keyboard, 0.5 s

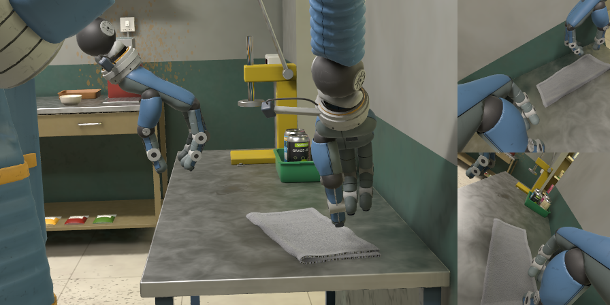R 196 361 1302, 8 100 5, 20 -7 98, 35, tips 27 44 198, 37 106 200, 7 105 199, -22 106 193. L -128 308 1535, 2 100 0, -95 2 -31, 35, tips 26 -44 198, 37 -105 199, 7 -105 200, -22 -106 193. Camera 1313, -1 19 98, 100 3 0

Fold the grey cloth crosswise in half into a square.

R> a9 f19 s2 k3 q19 j2 x1 L> a1
